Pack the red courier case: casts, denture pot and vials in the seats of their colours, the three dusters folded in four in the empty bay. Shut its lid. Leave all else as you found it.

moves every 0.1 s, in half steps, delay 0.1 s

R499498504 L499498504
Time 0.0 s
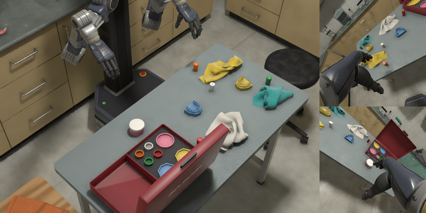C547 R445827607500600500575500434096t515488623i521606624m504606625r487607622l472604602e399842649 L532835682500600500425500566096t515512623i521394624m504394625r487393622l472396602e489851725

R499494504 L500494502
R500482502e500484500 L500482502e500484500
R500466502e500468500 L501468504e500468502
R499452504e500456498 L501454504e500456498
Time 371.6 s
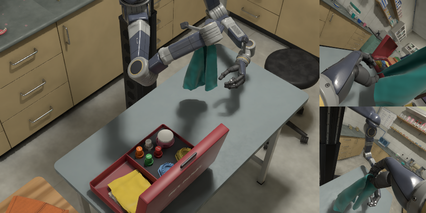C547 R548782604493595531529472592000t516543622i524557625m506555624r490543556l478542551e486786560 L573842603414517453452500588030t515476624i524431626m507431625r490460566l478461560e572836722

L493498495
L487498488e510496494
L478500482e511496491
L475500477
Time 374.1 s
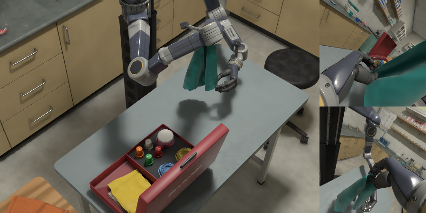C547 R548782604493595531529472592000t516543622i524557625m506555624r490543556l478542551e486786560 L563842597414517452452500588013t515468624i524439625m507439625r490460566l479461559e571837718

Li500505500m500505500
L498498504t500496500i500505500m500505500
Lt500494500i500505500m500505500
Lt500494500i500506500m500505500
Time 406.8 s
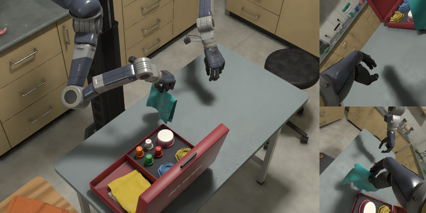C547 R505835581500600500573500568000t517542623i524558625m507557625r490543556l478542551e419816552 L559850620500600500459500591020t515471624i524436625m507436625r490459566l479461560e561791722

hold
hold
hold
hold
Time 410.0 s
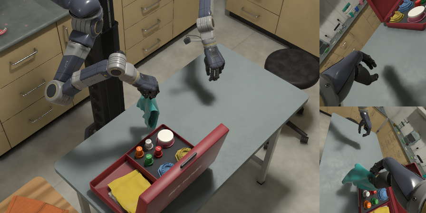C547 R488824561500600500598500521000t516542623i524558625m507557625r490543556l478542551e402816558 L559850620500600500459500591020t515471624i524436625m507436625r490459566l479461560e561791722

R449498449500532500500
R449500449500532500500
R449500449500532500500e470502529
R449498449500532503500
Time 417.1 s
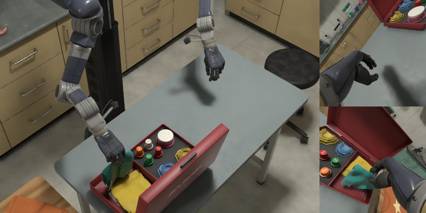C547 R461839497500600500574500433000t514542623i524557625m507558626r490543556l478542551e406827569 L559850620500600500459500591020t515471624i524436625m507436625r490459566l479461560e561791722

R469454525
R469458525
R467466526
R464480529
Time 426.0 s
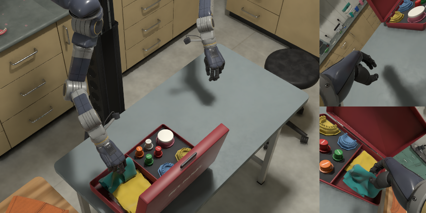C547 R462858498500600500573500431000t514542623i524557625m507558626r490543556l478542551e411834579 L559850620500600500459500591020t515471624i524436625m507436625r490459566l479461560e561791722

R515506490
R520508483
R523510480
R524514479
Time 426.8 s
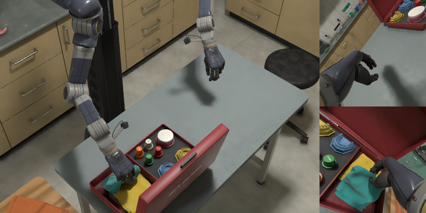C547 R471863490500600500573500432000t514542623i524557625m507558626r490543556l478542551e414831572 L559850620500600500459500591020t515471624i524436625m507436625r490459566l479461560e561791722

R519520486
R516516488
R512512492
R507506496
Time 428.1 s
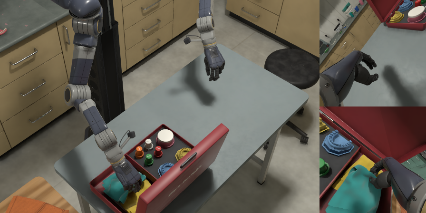C547 R477871486500600500573500431000t514542623i524557625m507558626r490543556l478542551e417829568 L559850620500600500459500591020t515471624i524436625m507436625r490459566l479461560e561790722

R502506499
R500504500
hold
hold
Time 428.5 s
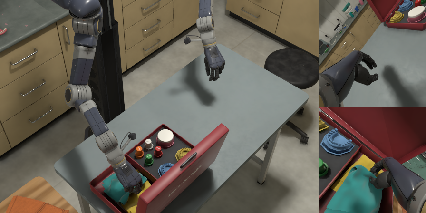C547 R477873485500600500573500432000t514542623i524557625m507558626r490543556l478542551e417829567 L559850620500600500459500591020t515471624i524436625m507436625r490459566l479461560e561790722

hold
R500498500t503514494i498491497m499490495r500500501l500500501
R504498499t502505498i499497498m499495497r500500503l501499503
R504496499t501494501i500503500m499501499r500498508l501498507
R503496497t501491502i500505501m499503500r500499506l500499504
R503498497t501486502i500509501m500509500r500499503l500499502
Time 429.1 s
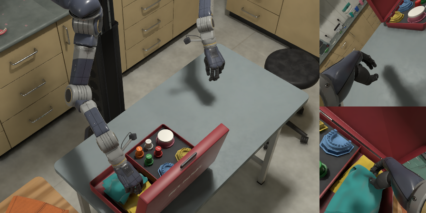C547 R478872485500600500573500431004t515539623i524558625m506558625r490541562l479540556e418828567 L559850620500600500459500591020t515471624i524436625m507436625r490459566l479461560e561790722

R505498496t500492501i500505500m500505500r500500502l500500502
R505496496t500492500i500507500m500507500
R505494496t500497500i500502500m500503500r500500502l500500502
R506496498t500493500i500507500m500507500r500500502
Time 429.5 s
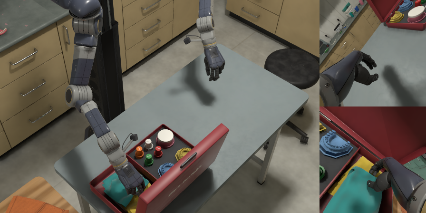C547 R479872483500600500573500431024t515527624i524567625m506566625r490541564l479540558e418828565 L559850620500600500459500591020t515471624i524436625m507436625r490459566l479461560e561790722

R506494498t500497500i500503500m500503500
R503486497t500494500i500506500m500506500r500499501l501500501
R502478499t500497500i500503500m500503500
R503474500t500495500i500504500m500504500
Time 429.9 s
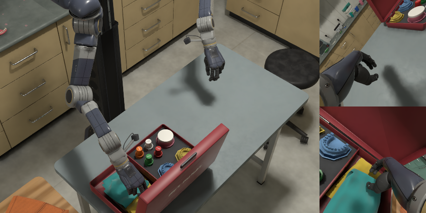C547 R481870482500600500573500431036t515522624i524572625m506572625r490540566l479539559e419827564 L559850620500600500459500591020t515471624i524436625m507436625r490459566l479461560e561790722

R502472499t500497500
R498464501
R495458504
R494456505
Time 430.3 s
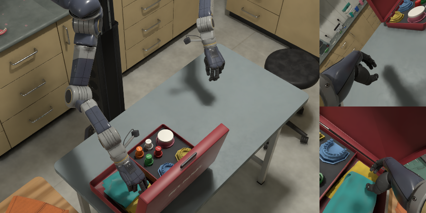C547 R481863482500600500573500431042t515518624i524575625m506575625r490540566l479539560e419826562 L559850620500600500459500591020t515471624i524436625m507436625r490459566l479461560e561790722

R494456505
R495472504
R498490501
hold
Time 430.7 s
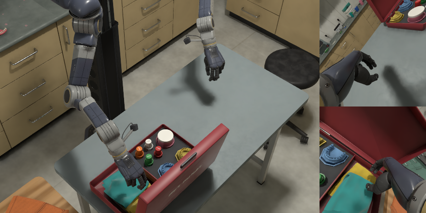C547 R480856483500600500573500431042t515518624i524575625m506575625r490540566l479539560e418824561 L559850620500600500459500591020t515471624i524436625m507436625r490459566l479461560e561790722

hold
R504478505503502503500
R510454505505504506500t500501500
R515434505505506506500e505468463
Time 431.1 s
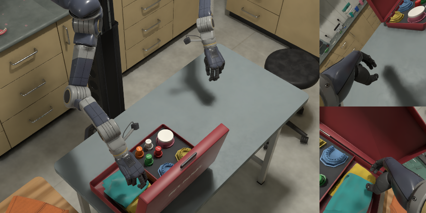C547 R481853483498600501572502431042t515518624i524575625m506575625r490540566l479539560e418824560 L559850620500600500459500591020t515471624i524436625m507436625r490459566l479461560e561790722

R518422505505506506500i500499500m500499500
R519416507505506506500
R522414507507504505500
R529414506
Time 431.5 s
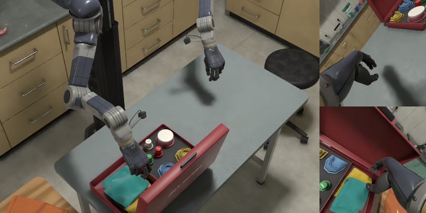C547 R485836484494600506569508428040t515519624i524574625m506574625r490540566l479539560e420816552 L559850620500600500459500591020t515471624i524436625m507436625r490459566l479461560e561791722

R537414505
R541414504
R544414504e535440464
R547420502e536438468
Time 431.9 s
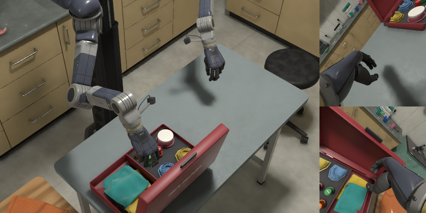C547 R493818485494600507568509428040t515519624i524574625m506574625r490540566l479539560e427805544 L559850620500600500459500591020t515471624i524436625m507436625r490459566l479461560e561791722

R548432500t500501500i500499500
R548448497m500499500
R550460493500502500500m500500501
R550468490t500505500i500498500m500498500r500500499l500500499
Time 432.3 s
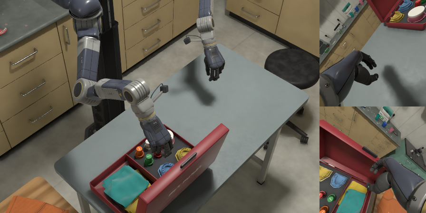C547 R504804484493600507568510428039t515520624i524573625m506574625r490540566l479539560e435793538 L559850620500600500459500591020t515471624i524436625m507436625r490459566l479461560e560790722

R552472489500500503500t500502500m500498500r499500500l500499500
R550476488t500505499i500497499m500497499r500500499
R548482487t500499500i500499500m500499500r500501500
R544496483499498498500t500499500
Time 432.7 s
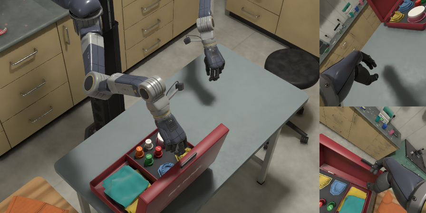C547 R516799481492599508568511427032t515524624i524570625m506571625r490540566l479539560e446783537 L559850620500600500459500591020t515471624i524436625m507436625r490459566l479461560e560790722

R539506481
R538514480499498498500
R535516480499496498500
R531514484497496497500
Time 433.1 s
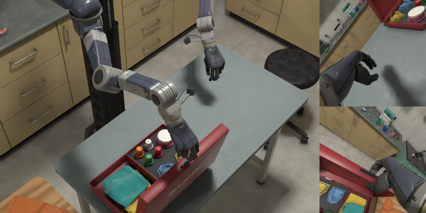C547 R525801476492599508569511429034t515522624i524571625m506572625r490541566l479539560e456776538 L559850620500600500459500591020t515471624i524436625m507436625r490459566l479461560e560790722

R522510489
R509504495
R500500500
hold
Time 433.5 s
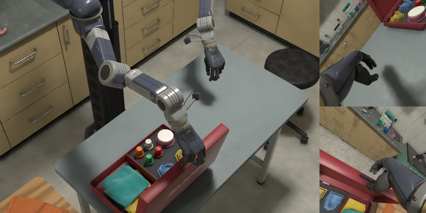C547 R530803474493600507570510430034t515522624i524571625m506572625r490541566l479539560e461772540 L559850620500600500459500591020t515471624i524436625m507436625r490459566l479461560e560790722

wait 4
R497498503
hold
hold
R497512503500496500500t500502500i500499500m500499500
R498526504500492500500t500506499i500497499m500497499r500500499l500501498
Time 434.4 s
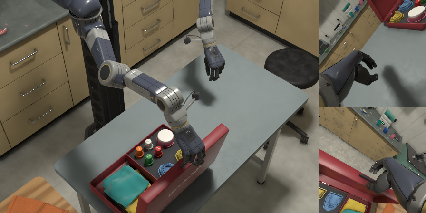C547 R530803474493600507571510430034t515522624i524571625m506571625r490541566l479539560e461772540 L559850620500600500459500591020t515471624i524436625m507436625r490459566l479461560e560790722

R497528505500494500500t500505500i500495500m500495500r500499500l500501500
R495518504t500504500
R495508504i500497500m500496500r500500501l500500501
Rt500502500i500499500m500499500
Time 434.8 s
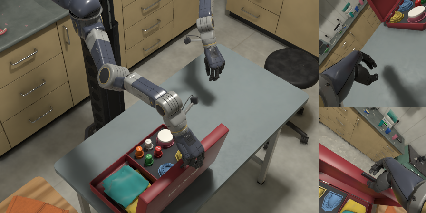C547 R529808474493600506573509432024t515528624i524566625m506567625r490540566l479539559e460776540 L559850620500600500459500591020t515471624i524436625m507436625r490459566l479461560e560790722

Rt500506499i500497499m500497499r500501498l500500498
Rt501507498i500497499m500497499r500500497
Rt501509498i499496499m500496499r500500497l501500497
Rt501507498i499497499m500497499r500500497l501501497
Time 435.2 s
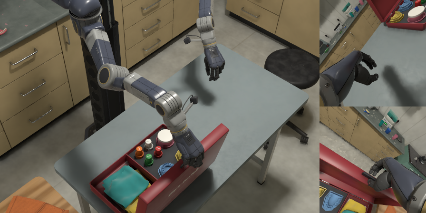C547 R529808474493600507573510432014t516534623i524563624m506563624r490540564l479539558e460776540 L559850620500600500459500591020t515471624i524436625m507436625r490459566l479461560e560790722

Rt500505499i500497500m500497499r500500497
Rt500505499r500500497l500500498
Ri500498500m500498500r500500497l500500498
Rt500502500i500499500m500500501l500500498
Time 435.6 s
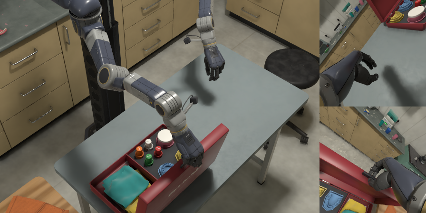C547 R529808475493600507573510432009t516536622i523560624m506560623r490540560l479540555e460776540 L559850620500600500459500591020t515471624i524436625m507436625r490459566l479461560e560790722

Rt500504499i500499500m500499500r500501497l500501498
Rt500505499i500499500l500501498
Rt500507498i500498499m500497499
Ri500498500r499501499l500501499
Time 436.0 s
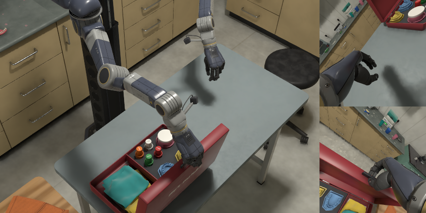C547 R529808475493600507573510432007t516537623i523558624m506559623r491541557l478541552e460776540 L559850620500600500459500591020t515471624i524436625m507436625r490459566l479461560e560790722

hold
Rr499501499
Rt501507498i500498499m500499500r500502499
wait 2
R491498508497500497500i499499500
R482494516495500494500
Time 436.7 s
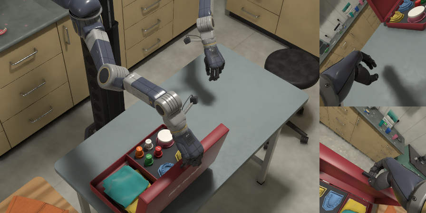C547 R529808475493600507573510432005t516537623i524557624m506557623r490543556l478542551e460776540 L559850620500600500459500591020t515471624i524436625m507436625r490459566l479461560e560790722

R473492524493500492500t500504499m500498499e450548491
R465492530492500491500i500497499
R459492536491500489500t500502499
R459494539489500488500t500502500m500498500
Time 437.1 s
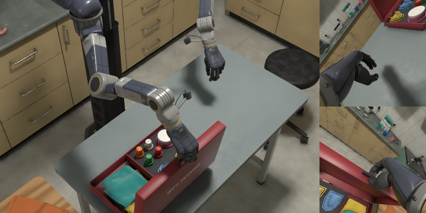C547 R525807479498600501573502432005t516538623i523558624m507558624r490543556l478542551e449787539 L559850620500600500459500591020t515471624i524436625m507436625r490459566l479461560e560791722

R458498540489500488500
R455500542488500486500i500498500
R452504545487500485500r500499501
R450508546487500485500t500501500i500499500m499499500l501499501e443564535
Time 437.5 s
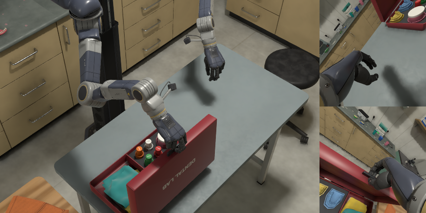C547 R516806487508599491573488432005t515538623i523558624m507558624r490543556l478542551e437801542 L559850620500600500459500591020t515471624i524436625m507436625r490459566l479461560e561791722

R450512544487500485500t501500500r500499502l501499502
R450514544487498485500t500499500i499500500m500500501r500499503l501499503
R455518542487498488500t500499500r500499504l500499503
R458520540488500486500t500499500i500501500m500501500l500499503
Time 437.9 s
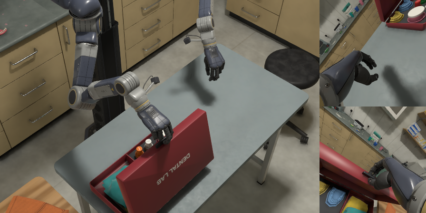C547 R506807496521596481570472435007t516536624i523558625m506558625r490542558l479541553e425816551 L559850620500600500459500591020t515471624i524436625m507436625r490459566l479461560e561791722

R459522536489500488500r500499503
R462522533491500489500l500499502
R468522531492500491500r500500502
R471522528492500494500t500502500
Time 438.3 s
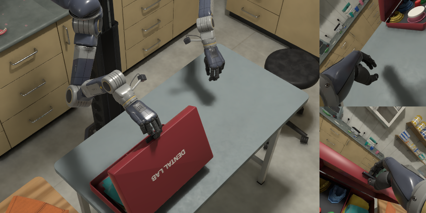C547 R497811504530591472566459438008t515535624i523558624m506559625r490541562l478540556e418829567 L559850620500600500459500591020t515471624i524436625m507436625r490459566l479461560e561791722

R476520521493498495500m500499500r499500500
R483516515495498494500t500503500i500500501r500500499l501501499
R491510508497500497500t500502500
hold
